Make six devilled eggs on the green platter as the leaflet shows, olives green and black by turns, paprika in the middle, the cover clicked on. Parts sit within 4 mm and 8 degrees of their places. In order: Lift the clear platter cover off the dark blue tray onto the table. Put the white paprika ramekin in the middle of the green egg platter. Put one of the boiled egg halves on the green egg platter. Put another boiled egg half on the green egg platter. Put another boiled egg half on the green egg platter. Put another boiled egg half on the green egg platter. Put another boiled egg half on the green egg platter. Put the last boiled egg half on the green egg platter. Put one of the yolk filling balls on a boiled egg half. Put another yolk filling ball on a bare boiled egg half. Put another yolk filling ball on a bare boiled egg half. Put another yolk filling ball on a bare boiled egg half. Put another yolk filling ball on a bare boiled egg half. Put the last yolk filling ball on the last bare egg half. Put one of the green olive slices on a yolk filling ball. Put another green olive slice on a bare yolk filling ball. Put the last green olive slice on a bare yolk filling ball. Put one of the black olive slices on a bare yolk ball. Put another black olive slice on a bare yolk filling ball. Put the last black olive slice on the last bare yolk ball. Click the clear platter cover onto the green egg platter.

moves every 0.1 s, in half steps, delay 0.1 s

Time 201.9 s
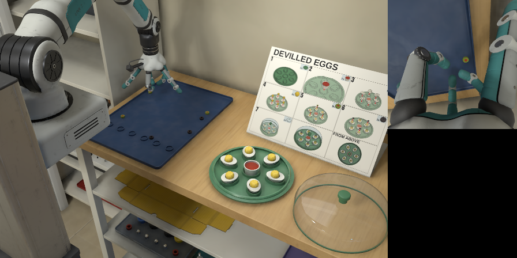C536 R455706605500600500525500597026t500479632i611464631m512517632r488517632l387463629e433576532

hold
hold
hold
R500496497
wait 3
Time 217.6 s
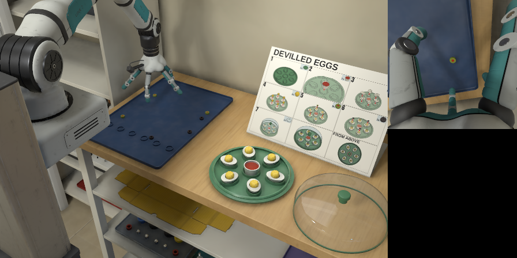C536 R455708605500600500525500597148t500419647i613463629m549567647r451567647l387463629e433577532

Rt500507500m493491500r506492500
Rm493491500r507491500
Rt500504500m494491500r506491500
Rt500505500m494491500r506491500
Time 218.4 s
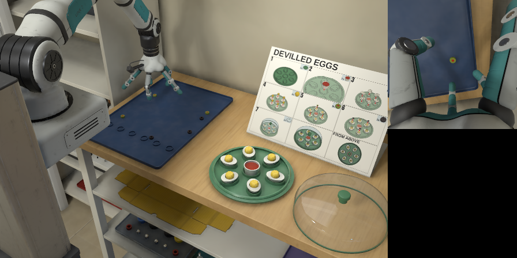C536 R455708605500600500525500597103t500436647i613463629m533546647r466547647l387464629e433577532

Rt500508500m493490499r507491500
Rt500508500m493490494r507490496
Rt500509500m493490490r507490492
Rt500510500m494491489r507491490
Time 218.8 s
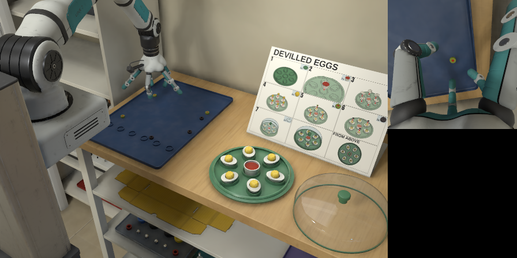C536 R455708605500600500525500597077t500446647i613463629m524534644r474535645l387464629e433577532

Rt500511498m494492491r506492489
Rt500511494m494492495r506492493
Rt500511490m494491498r506492496
Rt500511488m496495499r506491499
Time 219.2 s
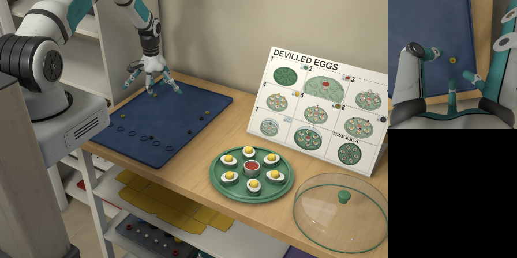C536 R455708605500600500525500597051t500460643i613463629m517524633r482525634l387464629e433577532

Rt500510491m496495499r503495499
Rt500509495r503496499
Rt500508499
Rt500506500
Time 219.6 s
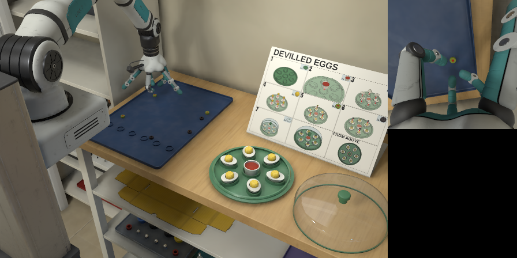C536 R455708605500600500525500597032t500472633i613463629m513518632r487518633l387464629e433577532

Rt500505500r501499500
Rt500502499m500499500
Rt500503498i497501503m498497499r502498499l502500502
Rt500499500i500501500m501500500r500500501l501500500
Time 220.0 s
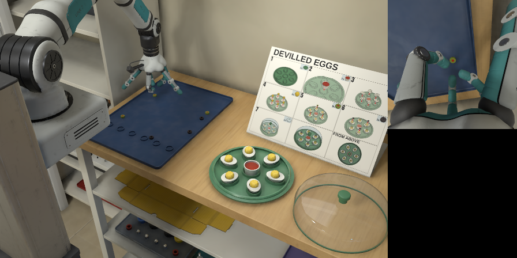C536 R455708605500600500525500597027t500478633i613463629m512517632r488517632l387464629e433577532

R500496497t500502499i499500501m499499499r501499499
Rt500501501i501500499m501501501r499501501l499500499
Rt500501501i503499497l496499496
Ri502499498l496499496
R500496497i502499498
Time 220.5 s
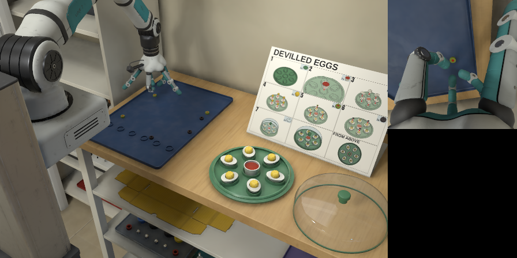C536 R455708605500600500525500597026t500479632i611464631m512517633r488517633l390464632e433577532

Rl496499496
Rl496499496
R500496497
hold
hold
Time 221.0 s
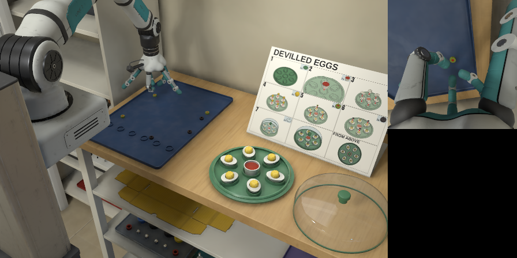C536 R455707605500600500525500597026t500479633i613463629m512517633r488517633l389464631e433577532

hold
R500496497
hold
hold
R500496497
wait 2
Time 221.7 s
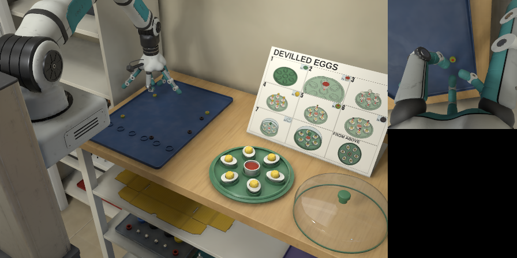C536 R455707605500600500525500597026t500479633i613463629m512517633r488517633l389464631e433577532

R500496497
hold
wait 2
R500496497
hold
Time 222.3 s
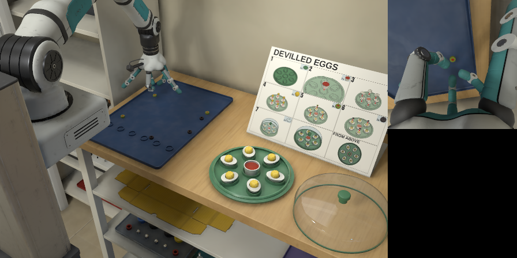C536 R455707605500600500525500597026t500479633i613463629m512517633r488517633l389464631e433576532

hold
hold
R500496497
hold
hold
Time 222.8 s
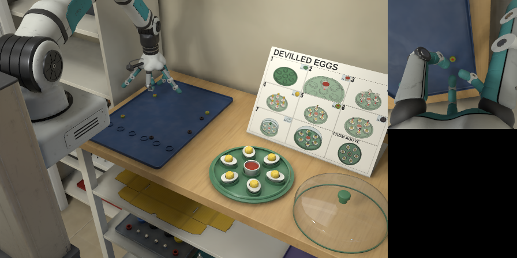C536 R455706605500600500525500597026t500479633i613463629m512517633r488517633l389464631e433576532

hold
R502496496
hold
R502496499
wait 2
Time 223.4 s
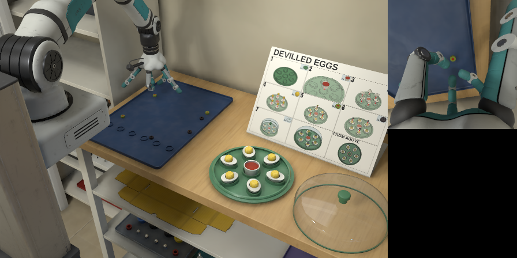C536 R455706605500600500525500597026t500479633i613463629m512517633r488517633l389464631e433576532

hold
hold
R500496497
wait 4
R496524495
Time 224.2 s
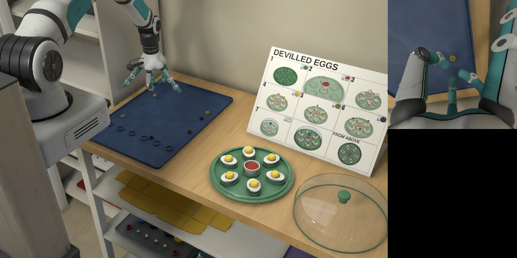C536 R455706605500600500525500597026t500479633i613463629m512517633r488517633l389464631e433576532

R495550494
R496554495
R499540498502500499500
R500522497
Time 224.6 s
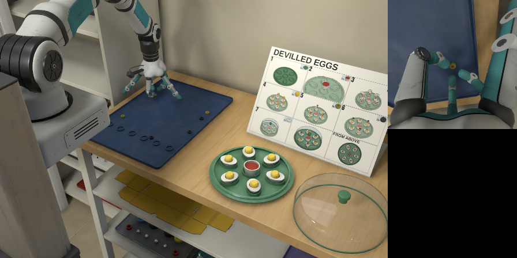C536 R454714605499600499525501597026t500479633i613463629m512517633r488517633l389464631e433582533

hold
hold
Rt500502500m499499500r501499500l498499498
Rt500505500m497496500r503496500
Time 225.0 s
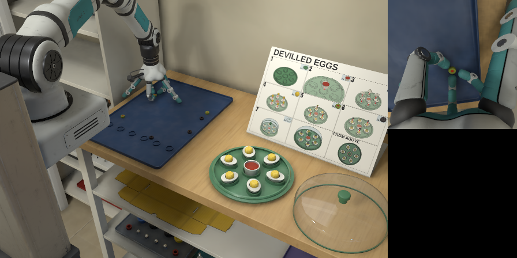C536 R454717605500600500525500597026t500479633i613463629m513517633r488517633l389464631e433584534

hold
Rt500505500m497496500r503496500
Rt500505500m497496500r503496500
Rt500505500m497496500r503496500
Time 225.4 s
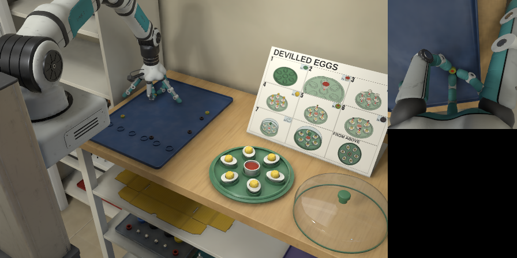C536 R455717605500600500525500597016t500485632i613463629m510513633r490513633l389464631e433584534

Rt500502500m497496500r503496500
Rt500501499i499500501m499499499r501499499
Ri498501502l500499500
Ri497501503l501500501
hold
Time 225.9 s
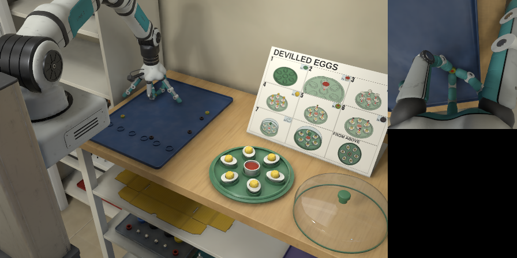C536 R455717605500600500525500597012t500486633i612463630m509511633r492512633l389464631e433584534

hold
R501484494
R502464490i499500501l501501501
R518444475
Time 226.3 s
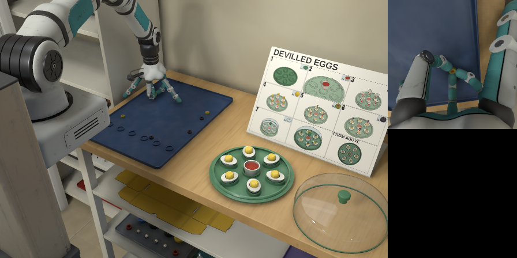C536 R455715605500600500525500597012t500487632i610464632m509512633r492512633l390464632e433583533

R537436454
R553446436
R561462424r500499499l501500501
R568476419
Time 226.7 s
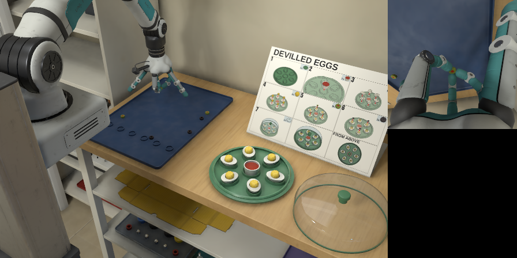C536 R463704594500600501525499597012t500487632i609464633m509512633r492512633l391465633e436569528

R569482417
R568486416
R568488416
R568492416
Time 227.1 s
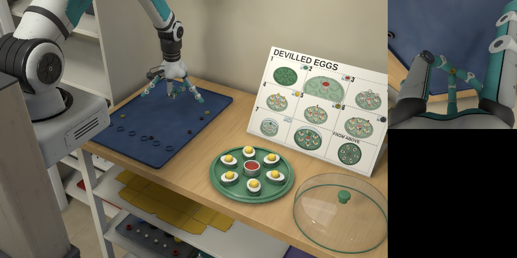C536 R478700576500600501525499597012t500487632i609464633m509512633r491512632l392465634e445560520

R568496416
R568498416
R569496417
R569496417
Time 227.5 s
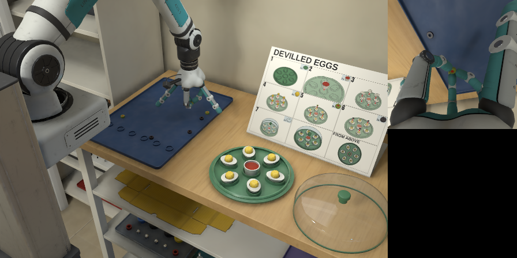C536 R493700558500600501525500597012t500487632i609464633m509512633r491512632l392465634e454555511

R569498414
R568498416
R568498416
R568498416
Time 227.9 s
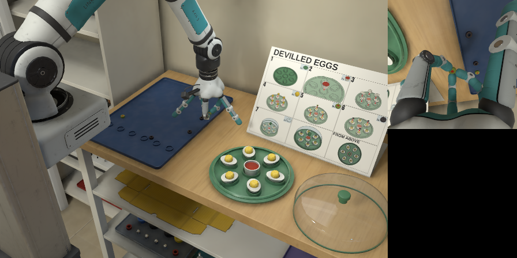C536 R508699540500600500525500597012t500487632i609464633m509512633r491512632l392465634e463554501

R568500416
R566500417
R568502419r501500500l499500499
R568506419
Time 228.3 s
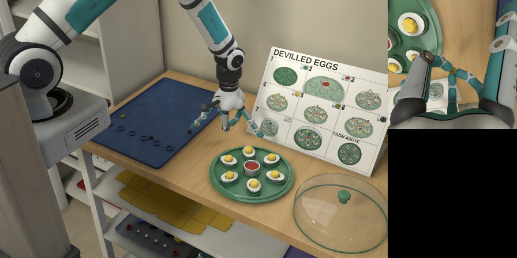C536 R523700522500600501525499597012t500487632i609464633m509512633r491512632l392465634e471554491

R562510421
R547518438
R532522461
R513516481
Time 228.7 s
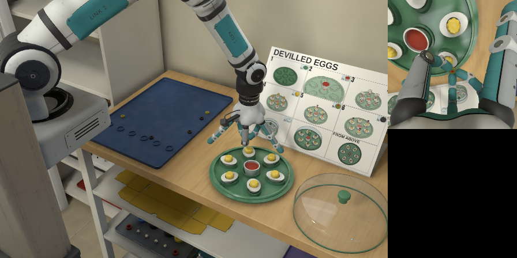C536 R535703507499600501525500597012t500487632i609464633m509512633r492512633l394466635e478558482

R503504495
hold
hold
hold
